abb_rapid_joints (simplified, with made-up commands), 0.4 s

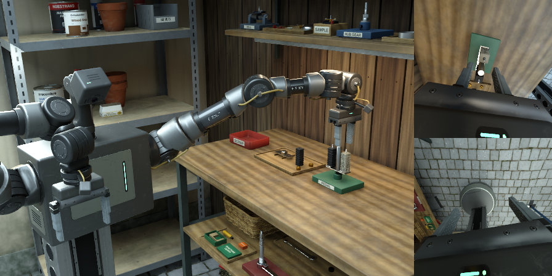R joints 138 29 -94 131 -74 44 -162, 352 -163 155, 0 0 -100, 0 -100 0, 110. L joints -44 140 -31 37 -30 86 -90, 455 767 171, 0 0 -100, -20 -98 0, 43. Torso joints 562. Base. Camera 1298 -552 679, -73 61 -30, 65 76 -4
T_ROB_R: MoveAbsJ [137.9,28.5,-93.7,131.3,-74.0,43.8,-162.1], v10, fine, tool0;
T_ROB_R: g_MoveTo 110.0;
T_ROB_L: MoveAbsJ [-44.5,140.3,-30.8,36.9,-30.3,85.8,-90.2], v10, fine, tool0;
T_ROB_L: g_MoveTo 43.4;
Set_torso [562.1];
Set_base [0.0,0.0,0.0];

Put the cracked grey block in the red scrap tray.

T_ROB_R: MoveAbsJ [137.9,28.5,-93.7,131.2,-74.0,43.9,-162.2], v10, fine, tool0;
T_ROB_L: MoveAbsJ [-47.2,140.2,-30.0,33.0,-27.2,88.2,-87.2], v40, fine, tool0;
